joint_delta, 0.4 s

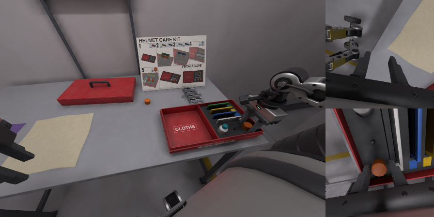R joints 100 126 -103 128 -97 90 -69, 183 -480 45, 0 1 -100, 95 -31 0, 41. L joints 103 58 -89 129 103 -95 -19, 331 198 152, 0 0 -100, 100 0 0, 40. Torso joints 397. Base. Head -28 45. Camera 112 -39 413, 62 -34 -70, -48 -88 0

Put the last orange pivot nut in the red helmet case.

R515502528504518537500500 L501500501500501499500500 B500500500
